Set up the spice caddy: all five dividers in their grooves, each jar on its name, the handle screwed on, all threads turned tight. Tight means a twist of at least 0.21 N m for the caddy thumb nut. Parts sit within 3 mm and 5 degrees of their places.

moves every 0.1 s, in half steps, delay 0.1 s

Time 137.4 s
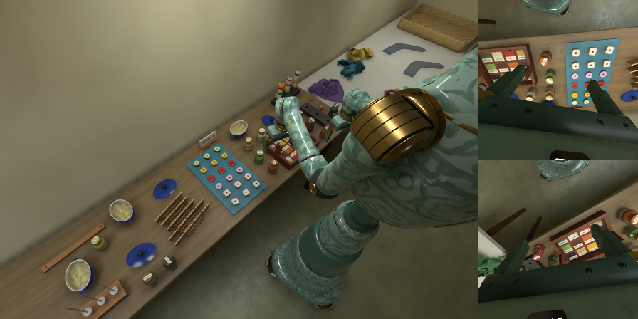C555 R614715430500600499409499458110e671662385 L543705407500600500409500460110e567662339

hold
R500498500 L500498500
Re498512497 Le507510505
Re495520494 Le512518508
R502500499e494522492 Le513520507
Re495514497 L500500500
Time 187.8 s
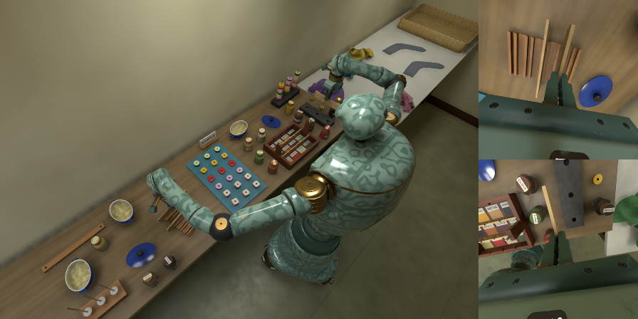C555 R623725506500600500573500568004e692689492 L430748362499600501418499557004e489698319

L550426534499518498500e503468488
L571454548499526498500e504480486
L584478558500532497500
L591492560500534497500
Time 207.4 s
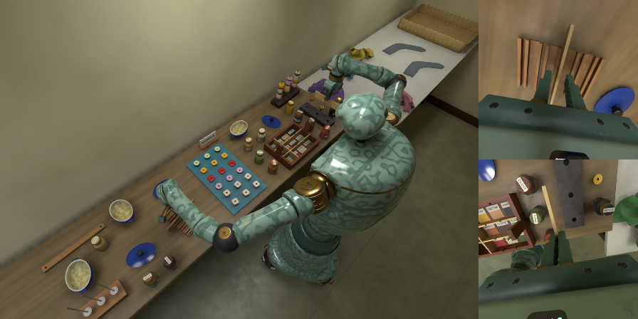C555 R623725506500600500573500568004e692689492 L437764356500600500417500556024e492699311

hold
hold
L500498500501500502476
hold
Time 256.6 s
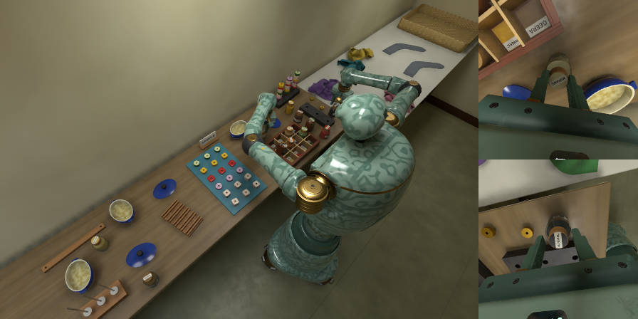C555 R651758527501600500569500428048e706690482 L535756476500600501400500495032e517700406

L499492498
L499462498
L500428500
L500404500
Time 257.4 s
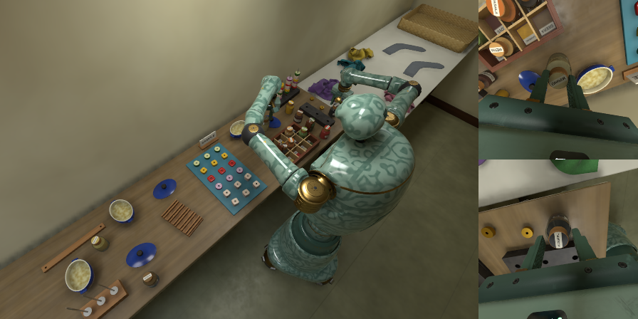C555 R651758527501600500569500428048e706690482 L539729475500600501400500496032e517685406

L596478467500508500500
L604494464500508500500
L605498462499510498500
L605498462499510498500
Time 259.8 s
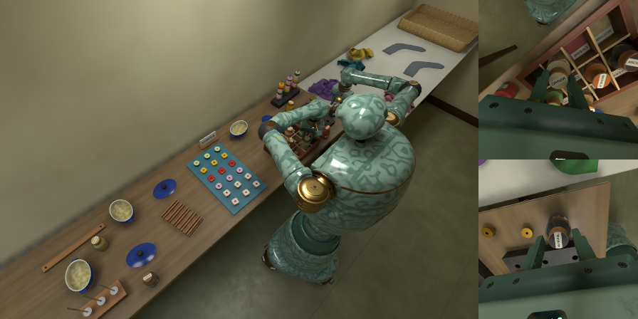C555 R651758527500600500569500428048e706690482 L592752458500600500401500513032e534693416

hold
L500500497
hold
hold
hold
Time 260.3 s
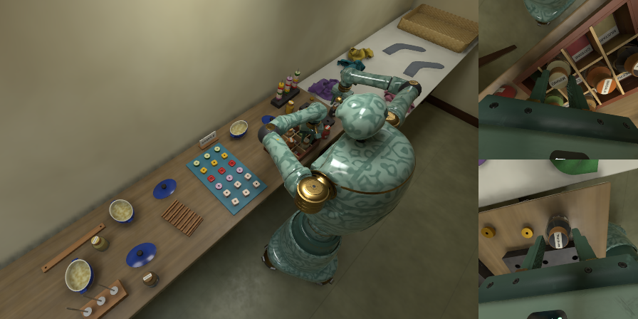C555 R651758527501600500569500428048e706690482 L592754458500600500401500513032e534695416

R500498497500500500460 L502500499500500500516
R500498497500500500460
R500498500501500502468
R500498500 L499498498
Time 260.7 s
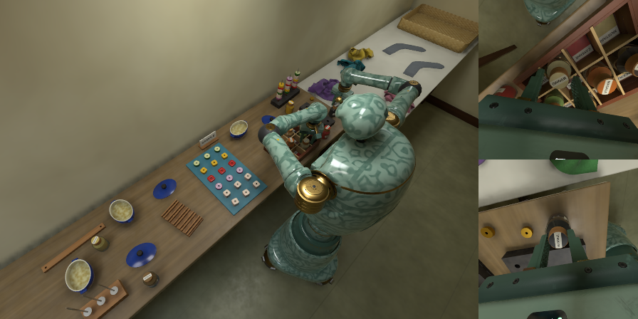C555 R651758527500600500569500428032e706690482 L593754457500600500401500513048e534695416

R500494500500500500500 L499492498
R499470498 L496466498
R499440498 L489440496
R500416497 L463430486
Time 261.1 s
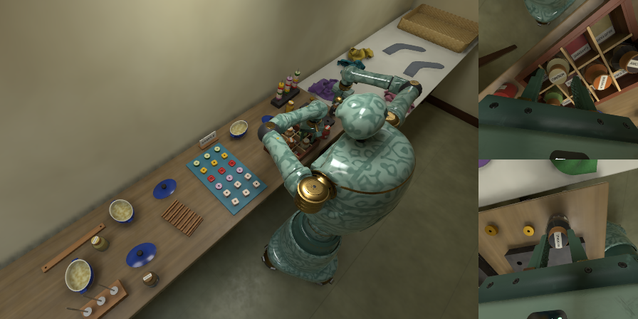C555 R651754527500600500569500428032e706690481 L592749457500600500401500513048e533693416

R502406499 L436434474
R499404506500504500500 L418448468
R501406517500508500500 L411460466e426478452
R504416538500516500500 L406470462e425488444
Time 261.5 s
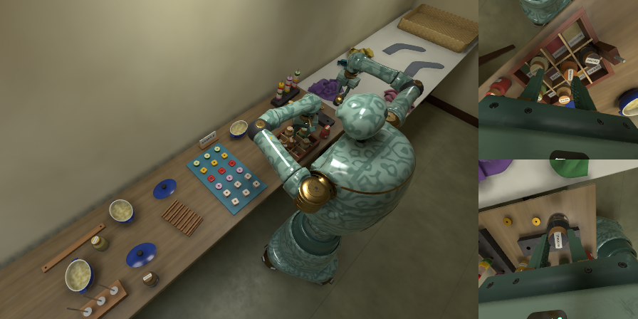C555 R651733528500600501567501426032e707688481 L578736452501600501401501513048e522682410

R506430556500526500500 L405480461e429492439
R507444566500532500500 L403490462e433498435
R508456568500532500500 L402496460e439502433
R507466561500528500500e458480528 L402500460497500502500e440512428
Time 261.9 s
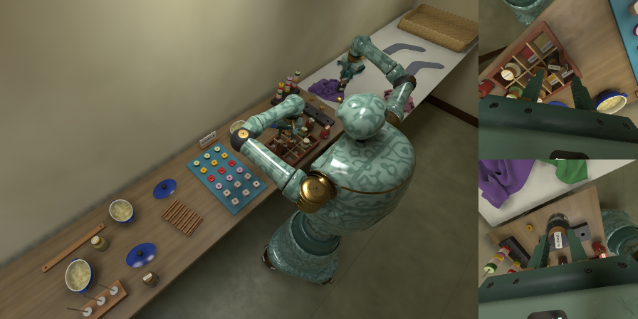C555 R652719541500600500552500414032e699686487 L557732444501600501401501513048e506681396

R504472547502522499500 L401502459
R503482526502512499500 L402506460
L402508460
L402508460
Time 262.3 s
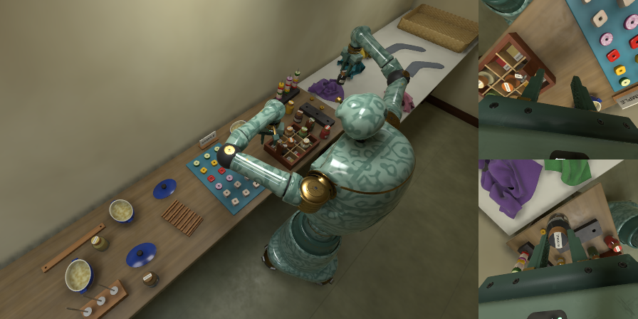C555 R653715549500600500540500408032e692682492 L535732435500600500401500513048e494683380

L403508462
L403508462e477522426
L403508462
L403508462
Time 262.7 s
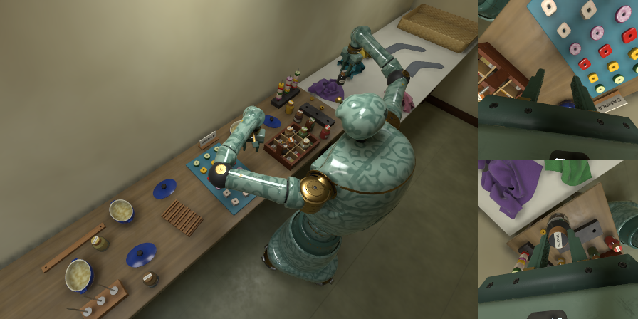C555 R653715549500600500540500408032e692682492 L514734426500600500401500513048e487687362

R502498499 L403508462
L405508461
L403508462
L403508462
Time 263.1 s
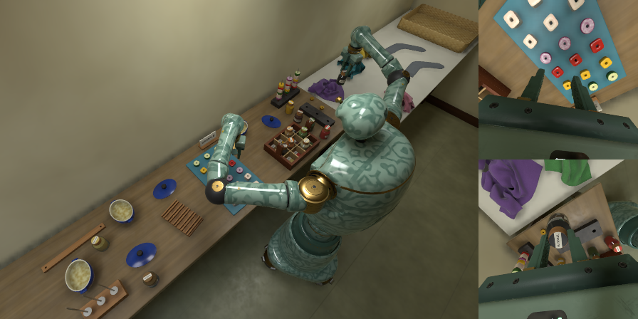C555 R653715549500600500540500408032e692682492 L492736418500600500401500513048e485691348

L403508462
L405506463
L405508463
L403508462
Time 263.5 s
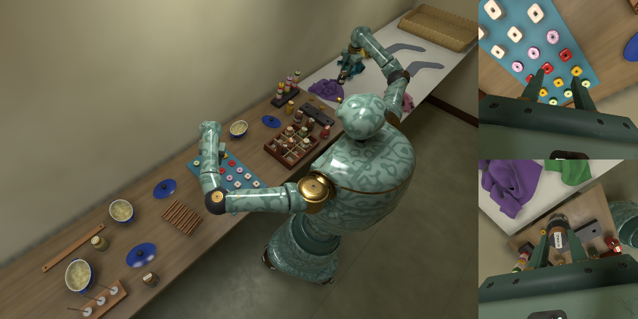C555 R653715549500600500540500408032e692682492 L471738409500600500401500513048e485693340

L403508462
L403506462
L405508463
L403508465
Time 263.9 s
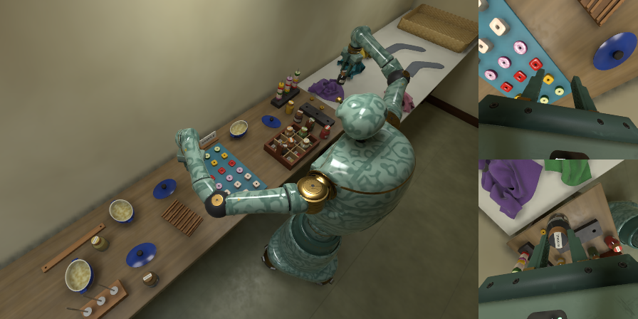C555 R653715549500600500540500408032e692682492 L450740400501600501401501513048e485694338

L404506466498500504500
L417504469
L436502477
L464500490
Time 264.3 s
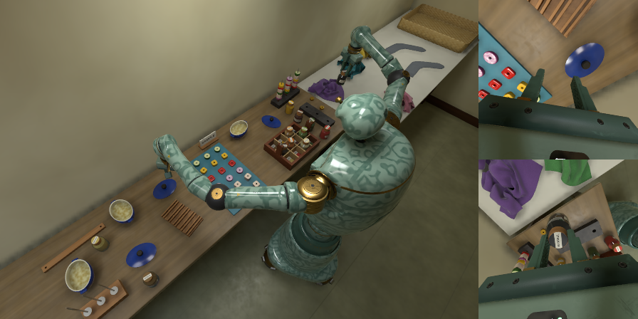C555 R653715549500600500540500408032e692682492 L429742392500600500401500513048e485695347

L489498499
hold
hold
hold
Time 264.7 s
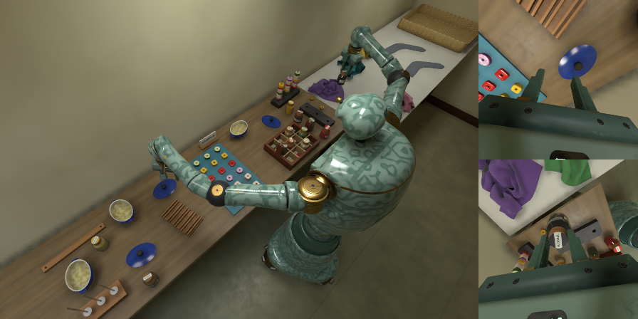C555 R653715549500600500540500408032e692682492 L428741392499600500401499513048e485695348

hold
B500502500
B500508500
B500516500
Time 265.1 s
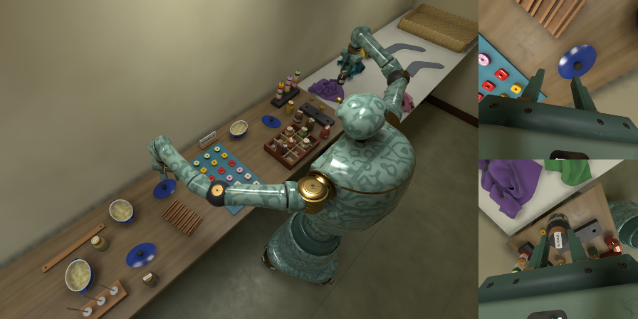C555 R653715549500600500540500408032e691682491 L427741391499600500401499513048e484695347

L498502497 B500524500
B500531500
B499538500
B499545501
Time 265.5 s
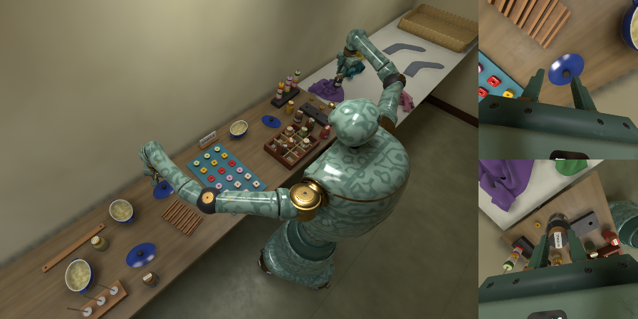C555 R643715540500600500540500408032e681682482 L417741382499600500401499513048e474695338

B500550501
B500553500
B499556500
B499559500
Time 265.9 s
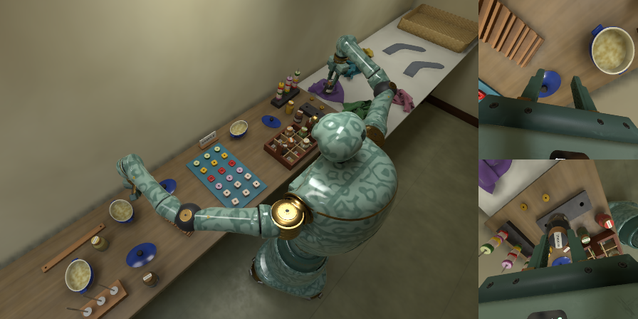C555 R627715526500600500540500408032e668682470 L402742368499600500401499513048e462695326

B500560500
B500558501
B499556501
B499553500
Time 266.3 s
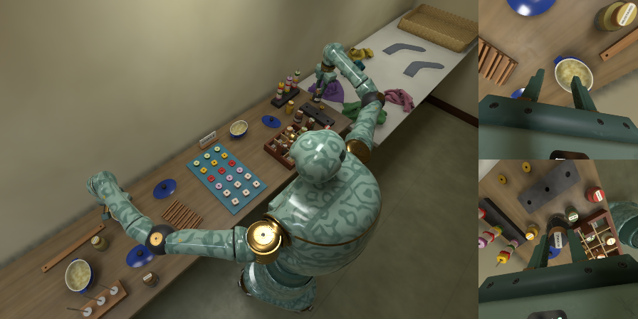C555 R607715508500600500540500409032e649682453 L382742350499600500401499513048e442695308

B500549500
B500544500
B500539500
B500532500
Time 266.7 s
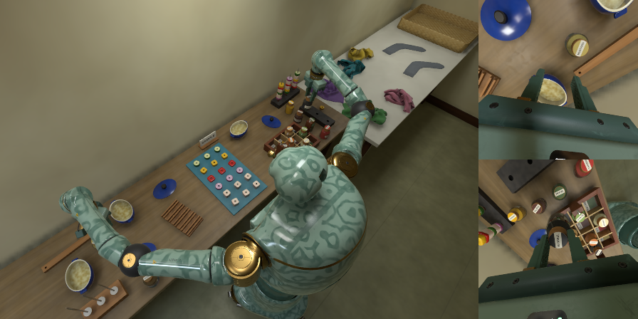C555 R591715492500600500540500409032e630682435 L366742334499600500401499513048e423695291

B499524501
B499515501
B500507500
hold
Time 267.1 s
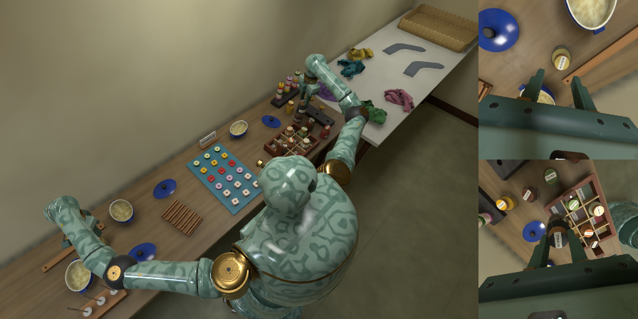C555 R585714487500600500541500409032e624682430 L360742329499600500401499513048e418695285

hold
hold
hold
hold
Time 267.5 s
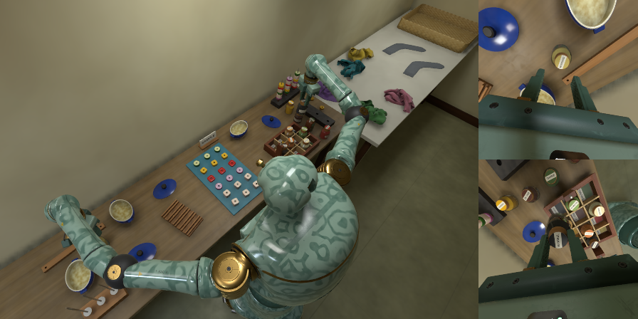C555 R586715487500600500540500409032e624682430 L360742329499600500401499513048e418695285

hold
hold
hold
R499516498500508500500 L494530489
R498536497500516500500 L489560480500500497500
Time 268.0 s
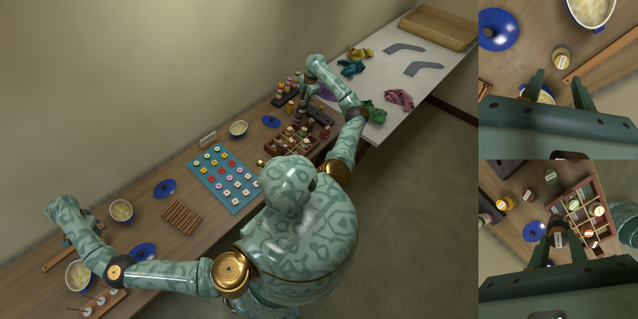C555 R585715487500600500540500408032e625683430 L360742329499600500401499513048e418696285

R496550498500520500500 L492568483
R496558498500522500500 L498558494
R498554497500516500500 L500532500
R500542497 L500508500
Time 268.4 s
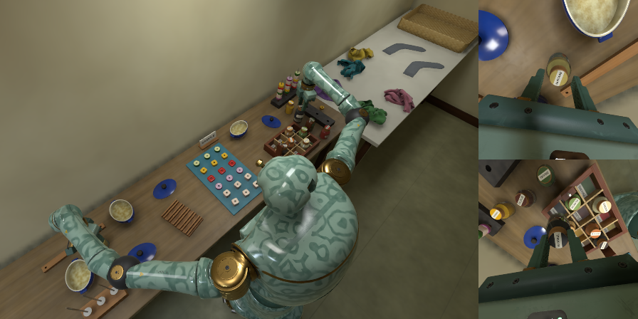C555 R585725487500600500527500404032e626685429 L359755326501600500401501512048e419700286

R502522499
hold
hold
hold
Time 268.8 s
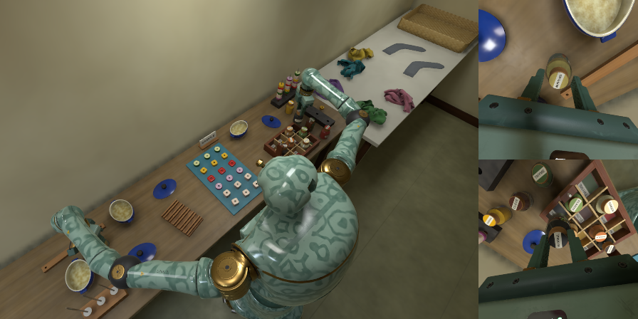C555 R584732487500600500524500403032e627687429 L359756327500600500401500512048e419701286

hold
hold
R502496499
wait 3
R499520498
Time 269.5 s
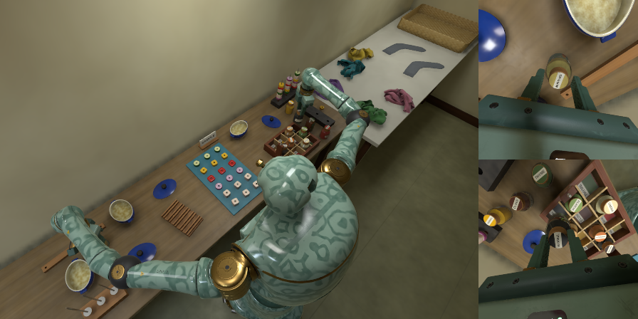C555 R585731487500600500524500403032e627686429 L359756327500600500401500512048e419701286

R497544500
R499558498
R500562500
R502560499
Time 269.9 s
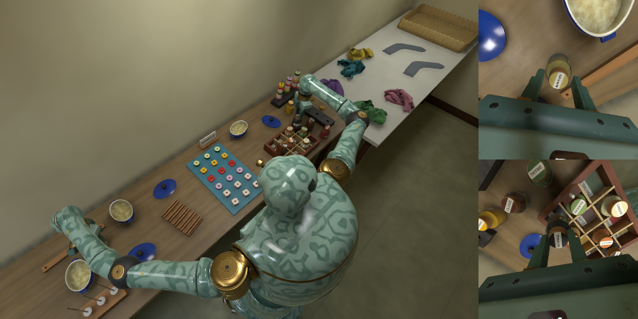C555 R584743487500600500524500403032e627689429 L359756327500600500401500512048e419701286

R502556499
R500550500
R500540500
R500522497
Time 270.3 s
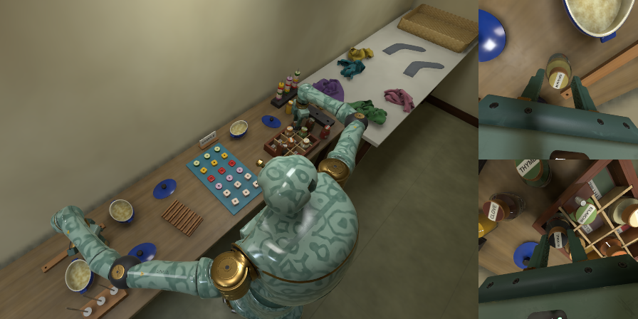C555 R584754487500600500524500403032e627691429 L359756327500600500401500512048e419701286

hold
hold
hold
R500502500500500500516
hold
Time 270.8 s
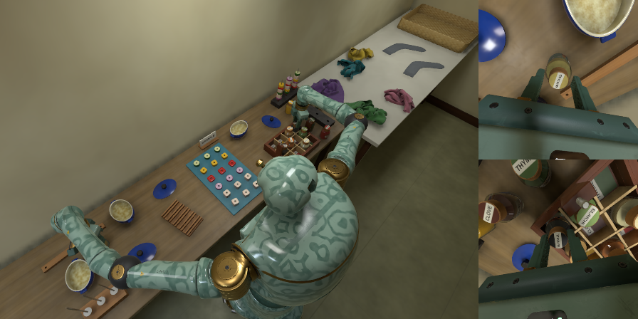C555 R584756487500600500524500403032e627692429 L359756327500600500401500512048e419701286

hold
hold
R502492499
R502466499
